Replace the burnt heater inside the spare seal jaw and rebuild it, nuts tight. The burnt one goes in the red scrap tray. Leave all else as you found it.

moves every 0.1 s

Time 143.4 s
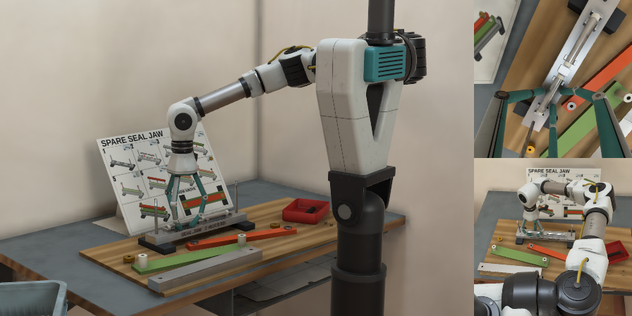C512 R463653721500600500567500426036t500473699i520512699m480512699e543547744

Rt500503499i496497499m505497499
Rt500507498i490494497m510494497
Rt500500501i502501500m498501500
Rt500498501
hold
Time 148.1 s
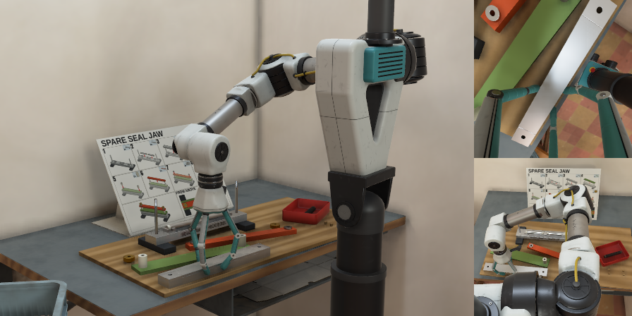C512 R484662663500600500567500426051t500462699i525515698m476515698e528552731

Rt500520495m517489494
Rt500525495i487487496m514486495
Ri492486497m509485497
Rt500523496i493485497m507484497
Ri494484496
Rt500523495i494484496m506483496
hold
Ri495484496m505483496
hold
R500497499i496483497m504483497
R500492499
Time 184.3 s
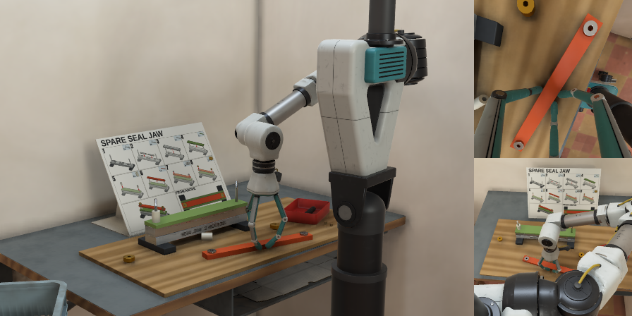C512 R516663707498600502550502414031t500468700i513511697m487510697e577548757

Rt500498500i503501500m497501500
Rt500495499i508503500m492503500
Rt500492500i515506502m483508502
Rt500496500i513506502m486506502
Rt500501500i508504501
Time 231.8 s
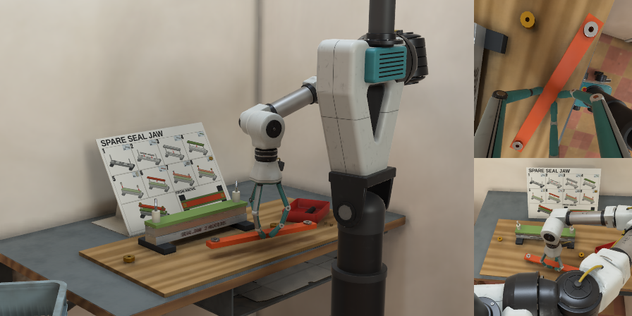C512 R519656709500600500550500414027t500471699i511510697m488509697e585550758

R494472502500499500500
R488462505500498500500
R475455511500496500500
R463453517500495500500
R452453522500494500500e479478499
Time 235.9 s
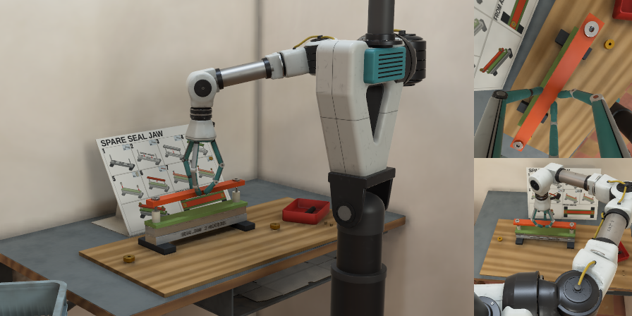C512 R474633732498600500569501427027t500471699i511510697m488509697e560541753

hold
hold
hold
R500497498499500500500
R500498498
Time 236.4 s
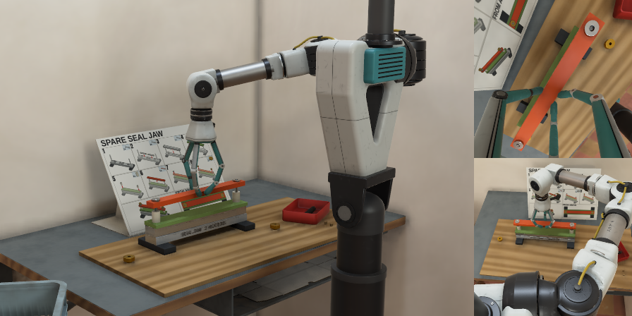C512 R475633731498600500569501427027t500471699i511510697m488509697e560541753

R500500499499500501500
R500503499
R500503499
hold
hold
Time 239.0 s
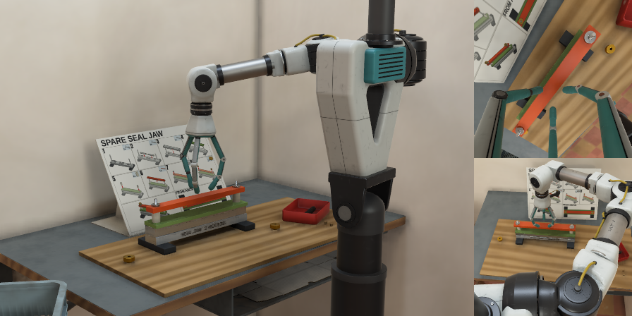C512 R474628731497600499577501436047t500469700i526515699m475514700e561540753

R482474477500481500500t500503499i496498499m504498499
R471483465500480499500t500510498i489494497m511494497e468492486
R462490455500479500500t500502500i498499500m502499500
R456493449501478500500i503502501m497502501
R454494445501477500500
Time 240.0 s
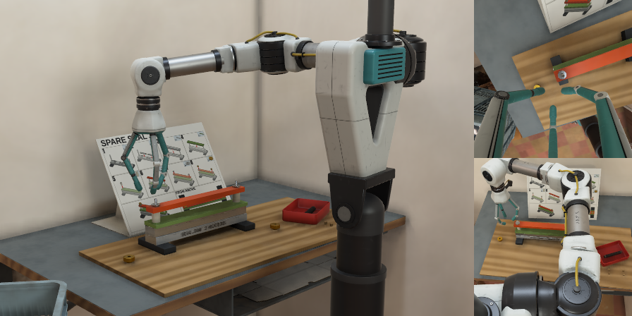C512 R442621695500600499600500491040t500473699i523514699m477513699e526537731

R460519452500477501500
R468535461500477501500
R478550473501477501500
R488561485501478501500
R495562493501479501500
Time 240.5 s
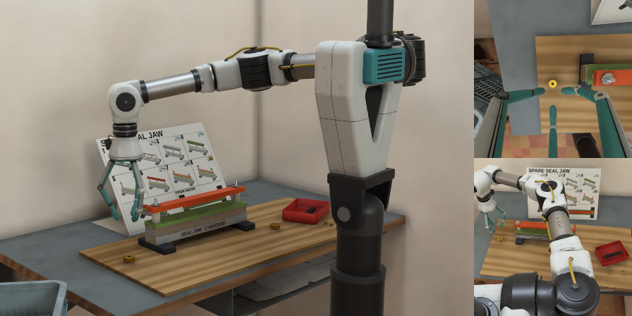C512 R431638682500600499597500522040t500473699i523514699m477513699e514547715

R499557497501480501500
R501546498501481501500
R501533498500482500500
R500521498500485500500
hold
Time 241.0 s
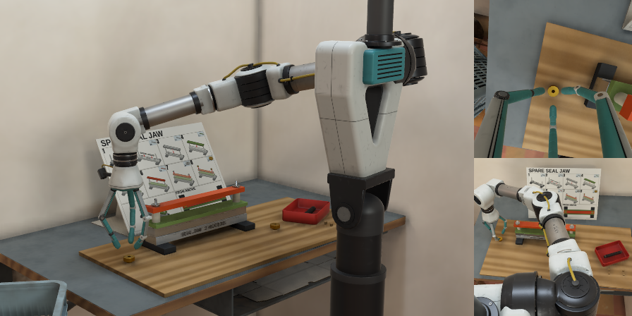C512 R431654682501600500589500546040t500473699i523514699m477513699e513557710

hold
hold
hold
R501504499
R500509499
R501515499
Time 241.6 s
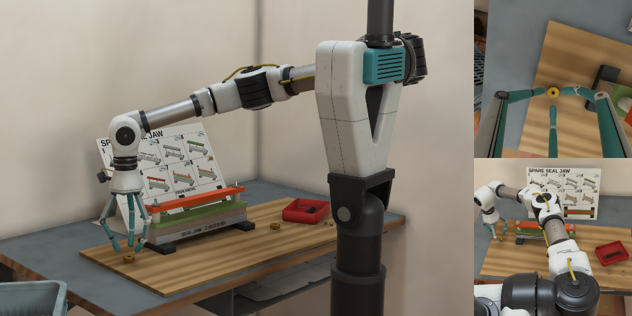C512 R431655682500600500588500547040t500473699i523514699m477513699e513558709

R500518499
R501518499
R500515499
R500509499
hold
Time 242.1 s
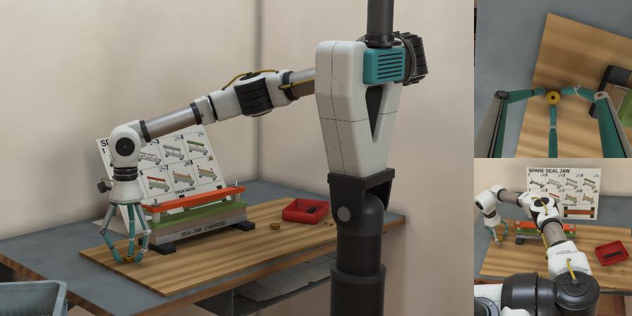C512 R431662682501600500588500547040t500473699i523514699m477513699e513562707

R501501498501500501500
Rt500502500i499499500m502499500
Rt500504500i497498500m504498500
R500499499t500504500m504498500
Rt500504500i497498500m504498500
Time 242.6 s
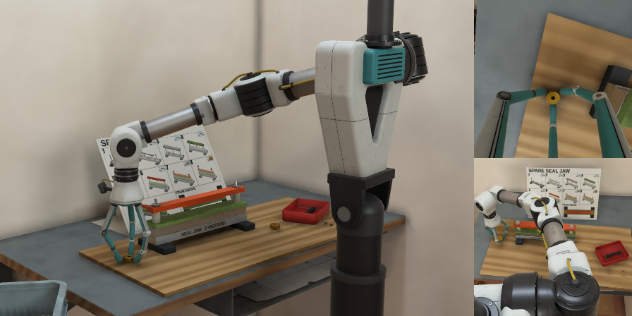C512 R431663682500600500588500547032t500478699i520512699m481511699e513562707

Rt500504500i497498500m504498500
Ri497498500
Rt500501500i499499500m502499500
Rt500505498i494496498m507495497
Rt500510497i488493496m513492495
Rt500510497i487493496m514492495
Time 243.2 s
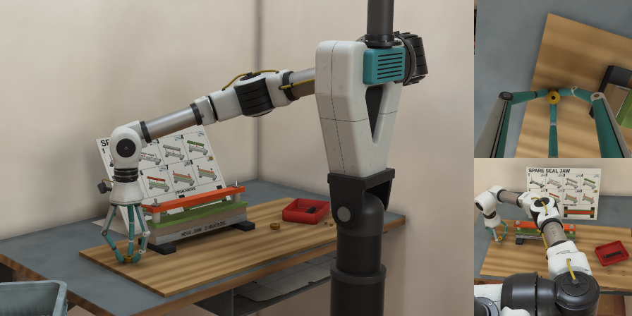C512 R431663682500600500588500547025t500482699i517509699m484510699e513562707

Rm513492496
hold
hold
R501493499500499500500
R501487499500497500500
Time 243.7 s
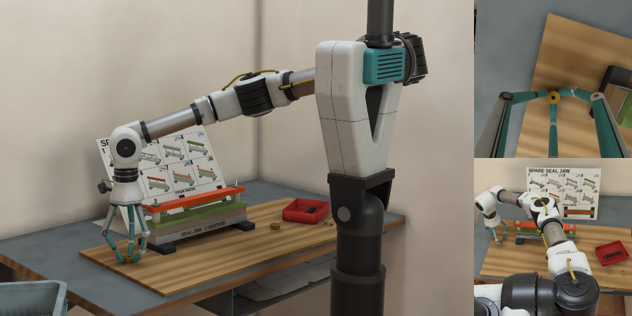C512 R431663682500600500588500547024t500482699i517509699m484510699e513562707

R501478499500493500500
R500471498500488500500
R500459499500484500500
R501448500500482500500
R505438506500481499500
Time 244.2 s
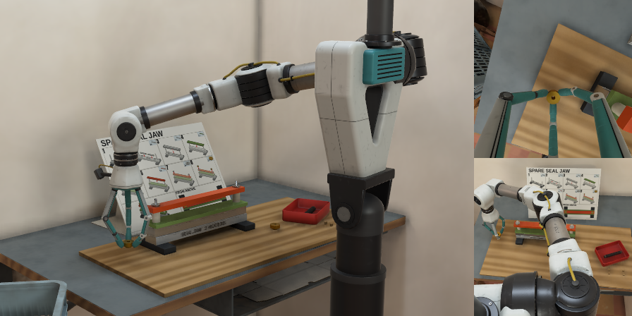C512 R431650682499600500579500561024t500482699i517509699m484510699e513555711

R510434514500480499500
R517439529500479499500
R524448541500479500500t500510497i486493495m513491495
R529459549500479500500t500512496i484492494m515490494
R530467550500479500500t500514495i482491493m518489493
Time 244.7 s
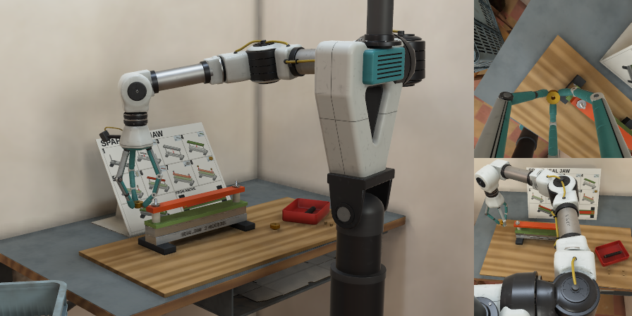C512 R438628694499600500559500581024t500482698i516510698m484509699e521542725

R526477544500480499500i482490493m519489492
R521487535500480499500t500508498i488493496m513492495
R514499523500482499500
R508507512500480499500
R503508504500471499500
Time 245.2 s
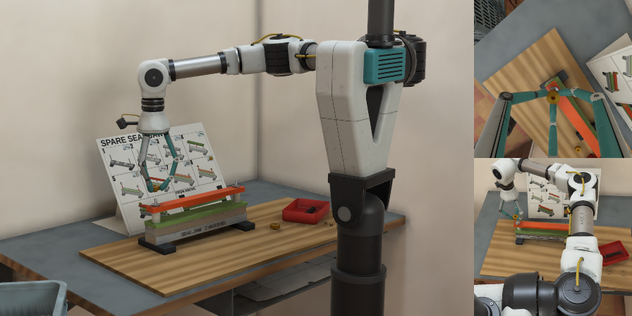C512 R446624708500600500535500594024t500482699i516510699m484509699e530539735

R501505501500458499500e499501499
R500501499500448500500
R501500498500443500500t500510497i487493495m514492495
R501499498500442500500t500512497i485491495m516491494
R501499499500441500500t500513496i483490494m518490493
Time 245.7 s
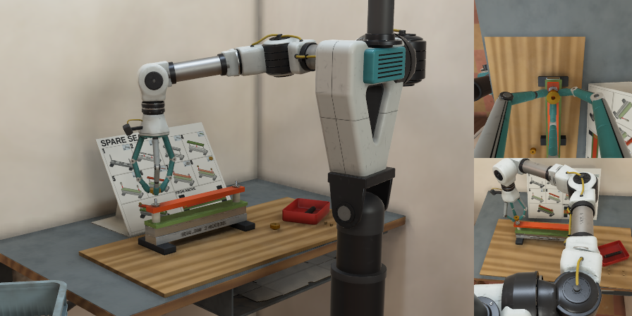C512 R446625709500600500478500598024t500482699i516509698m484509699e530540735

R500499499500441500500t500514495i482490493m519489492
R500499499500444501500
R501499498500459501500
hold
R501499498500491500500
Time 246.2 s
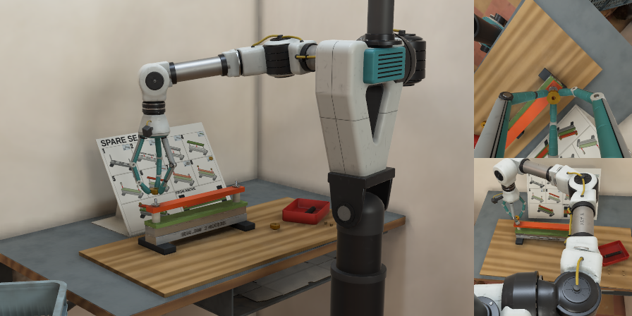C512 R446625709500600500418500557024t500483698i516510699m485510699e531540735

Rt500508498i488493495m513492495
hold
hold
R500501499501500500500i487494496
R500505499
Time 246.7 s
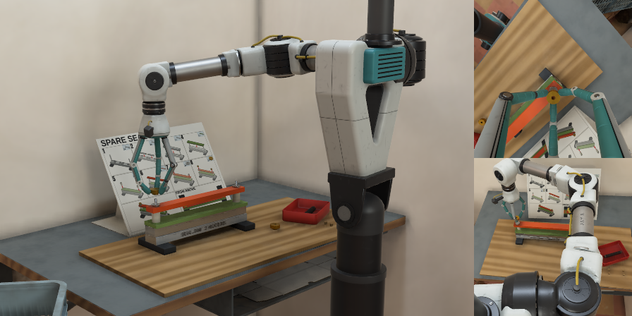C512 R446625709500600500416500555024t500482698i517509698m485510699e531540735

R500509499
R501511498
R501511498
R501510498500502500500
R500507499500511500500
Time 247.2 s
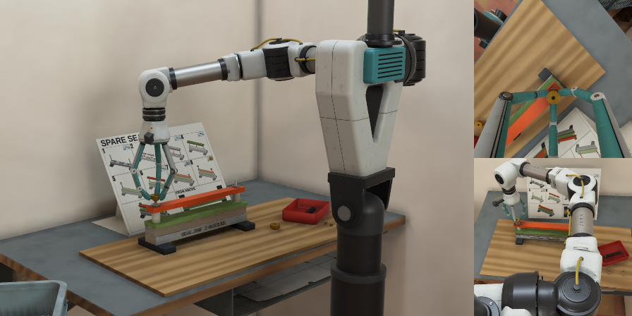C512 R446630709500600500417500555024t500482698i517510698m484510699e530542735

R500504499500523500500
R500501498500540500500
R500499498500555500500
R500499498500565500500
R499499498500569500500
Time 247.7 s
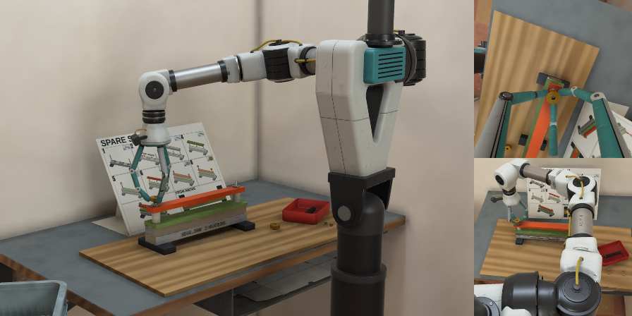C512 R446631709500600500457500590024t500482699i517509698m485510699e530543734

R499499498500571500500m512491496
R499499498500571500500
R499499498501572500500
R500499498501571500500e499498499
R500499499501571500500
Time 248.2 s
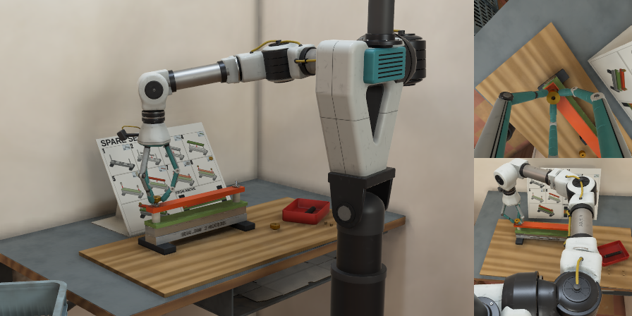C512 R446631708500600500542500591024t500482698i516510698m484510699e530543734

R500499499500571501500
R499500499500572501500
R499499499500572501500
R499499499500572500500
R499499499500571500500i486493495m514490494
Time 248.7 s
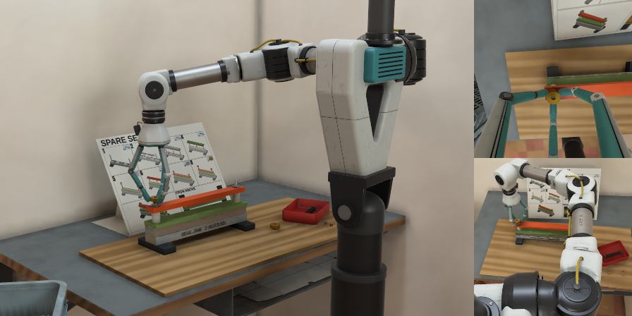C512 R446631709500600500600500506024t500482698i516510698m484510699e530543734

R500499499500571500500t500510497i484492494m516489493
R500499499500571500500t500512496i482490493m518488492
R500499499500571500500t500513496i481490493m519487492
R500499500500572500500e500498500
R500499500500572500500t500508498i487494496m512491495
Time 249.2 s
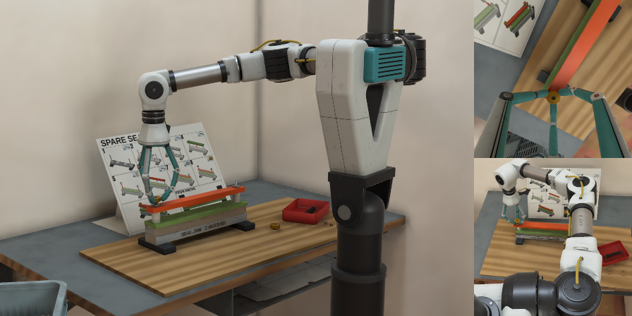C512 R446631709500600500561500421024t500483698i517509698m485510699e530543734

R500499499500572500500
R500499499500571500500i485494496m513490495
R501499499500571500500t500511497i483492494m515489494
R501499499500571500500t500513496i481491493m517488493
R501499499500571500500i480491493m518487493
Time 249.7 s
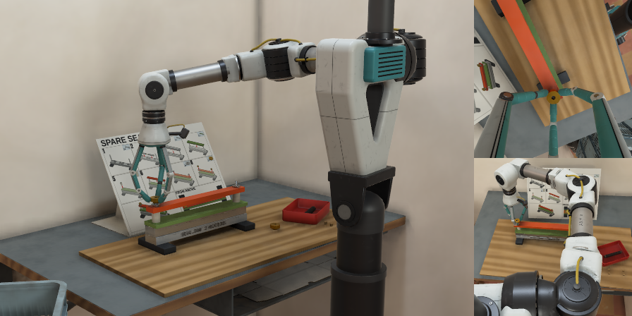C512 R446631709500600500468500405024t500482699i517509698m485510699e530542734

R501499499500571500500t500508498i486494496m512491496
R501499499500568500500
R500499499500550500500m512491495
R500499499500529500500
hold
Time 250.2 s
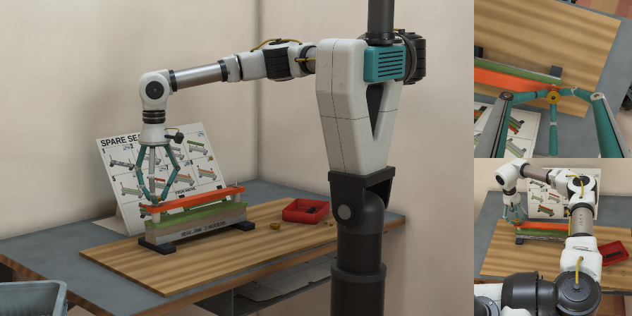C512 R446631709500600500411500454024t500482699i517509699m485510699e530542734

hold
hold
hold
R500499498t500504499i493497498m506495498
R500498498500496500500t500499500i500500501m500500501
R500498498500477500500i501501500m499500500
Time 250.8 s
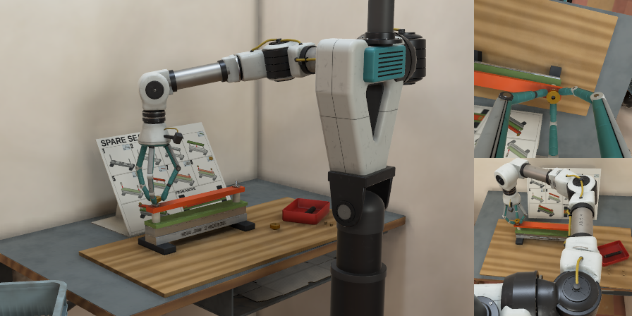C512 R446631709500600500409500458027t500480699i518510699m484510700e530542734

R500498498500455500500t500499500i501501500m499501500
R500499498501437500500t500498500i502501499m499501499
R500499498501429500500t500498500m498502500
R500499498501426500500t500498500i502501500m498501500
R500499498500425500500t500498500m497501500
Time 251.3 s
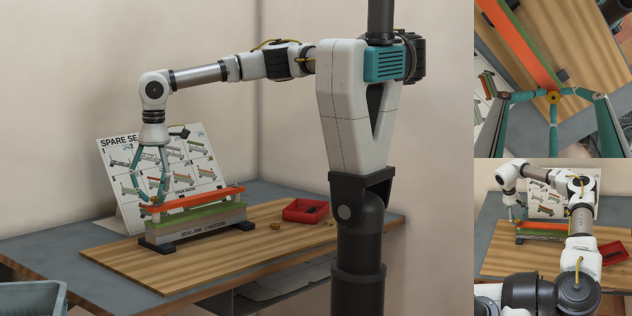C512 R446631709500600500463500407032t500478699i520511699m481512699e530543734

R500499499500425500500t500498500
R500499499500425500500m498501500
R500499499500425500500t500499500
R500499498501425500500
R500499498501425500500
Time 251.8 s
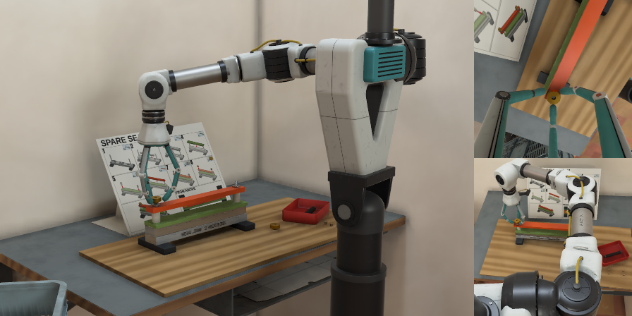C512 R446631709500600500568500427036t500475699i521512699m479513699e530543734

R501499498501425500500
R501498498500425500500
R501499498500425500500e499498500
R500499498500425500500
R500499499500425500500
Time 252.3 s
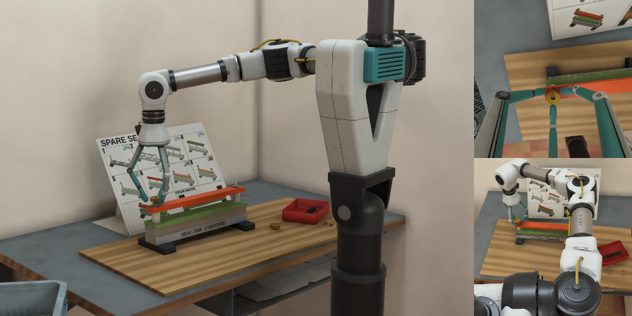C512 R446631709500600500598500521036t500475699i521512699m479513699e530543734

R500498498500425500500
R500499499500425500500
R501499498500425500500
R501499498500425500500
R501499498500425500500
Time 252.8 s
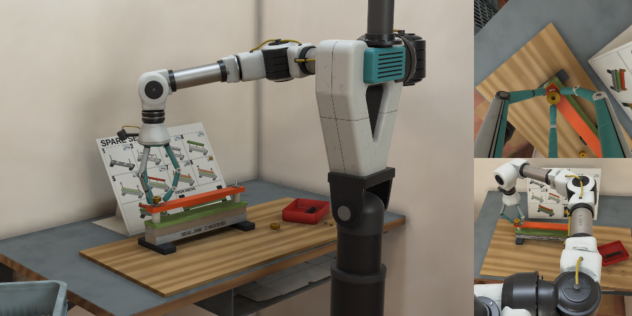C512 R446631708500600500532500595036t500475699i521512699m479513699e530543734

R501499499500425500500
R501499499500425500500
R500499499500425500500
R500499499500425500500
R500499499500425500500
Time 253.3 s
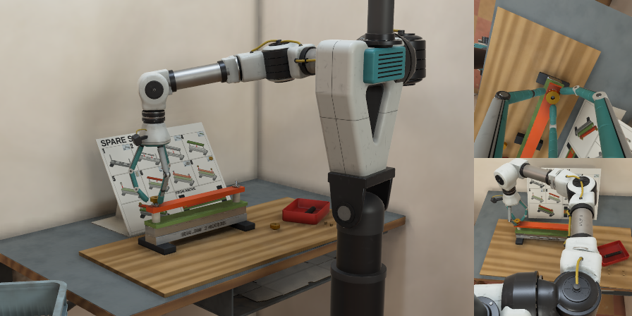C512 R446631709500600500444500583036t500475699i521512699m479513699e530543734

R501499498500425500500
R501499499500428500500t500502500i498500500m501499500
R501499499500442500500t500504500i497499500m503498500
R500499499500458500500t500504500i497498500
R500499498500476500500t500504500i497498500m503498500
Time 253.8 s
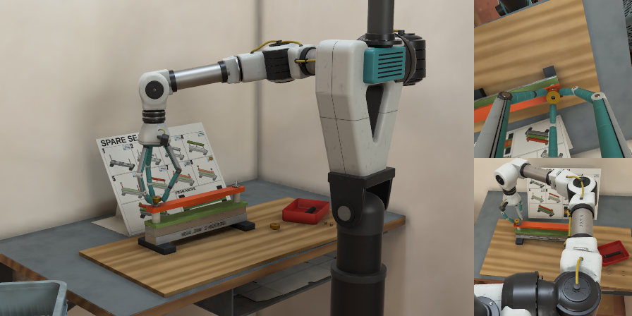C512 R446631709500600500400500508030t500479699i518511699m481511699e530544735

Rt500501500
Rt500507498i491495497m509495497
Rt500509497i490494496m511494496
Rt500510497i489493496m512493496
Rt500510497i488492496m513493496
R500498499501513500500t500510497
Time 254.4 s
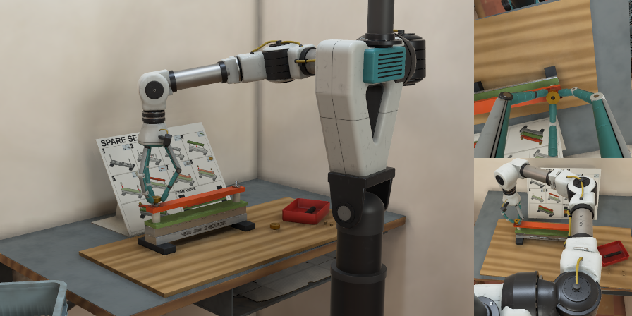C512 R446631709500600500400500498024t500481699i516510698m484509699e530544734

R500498499501534500500i487491496
R500498498500555500500t500511497i487491495m514492495e498497499
R500499498500568500500i485493495
R500498498500573500500m513490495
R500498498500575500500t500512496i484493494
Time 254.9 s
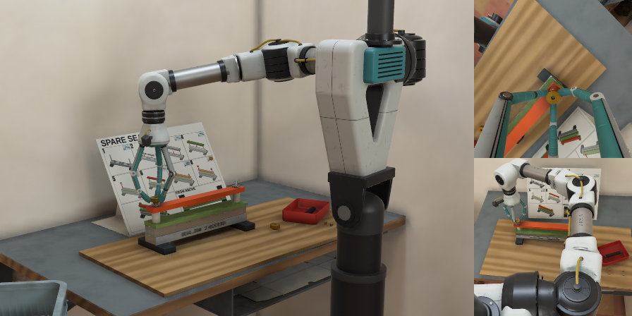C512 R446631709500600500427500568024t500482699i516509699m485510699e530543734

R500498498500575500500i484492494
R500499498500575501500i484491494m514490494
R500499498501575500500t500512496i484491494m515489494
R500498498501575500500t500513496i483491494
R500498498500576500500t500514496i482490493m517488493
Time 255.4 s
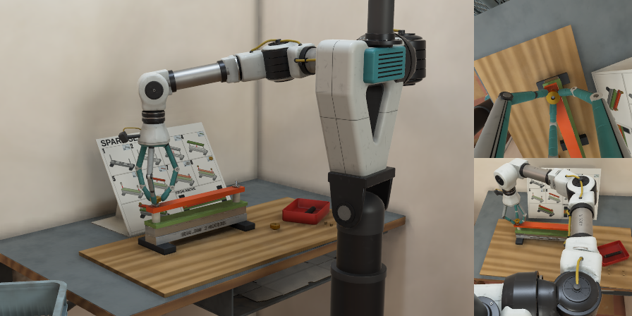C512 R446631709500600500521500598024t500482698i516509699m484510699e530543734

R499498499500576500500i481490493
R500499499500576501500
R500499499500575500500
R500499499501575500500
R500498499500575500500
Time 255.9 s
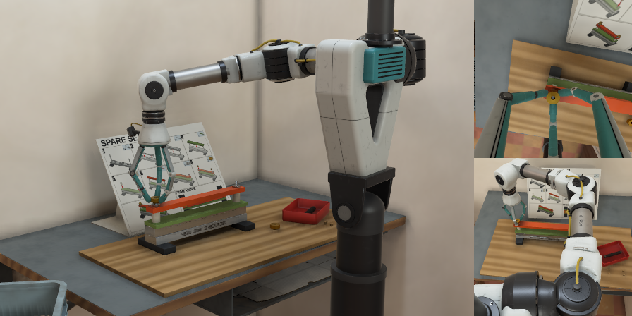C512 R446631709500600500591500542024t500482698i516509699m484510699e530543734

R500498499500575500500
R500498499500575500500
R500499499500575500500
R500499499501575500500e499497499
R500498499501575500500
